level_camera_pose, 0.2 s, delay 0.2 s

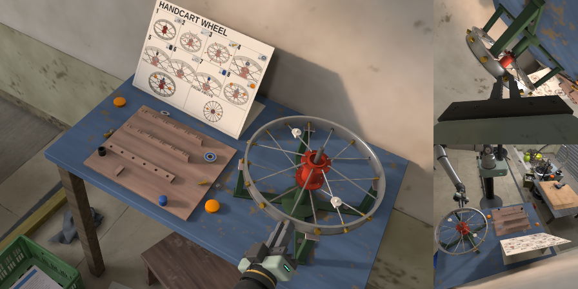R 212 787 469, 46 0 89, -57 76 30, 12. Camera 916, 6 75 66, 100 -9 0
R553697367546500589443576530012

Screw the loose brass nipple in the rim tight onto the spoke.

R553697367546500589443577529019
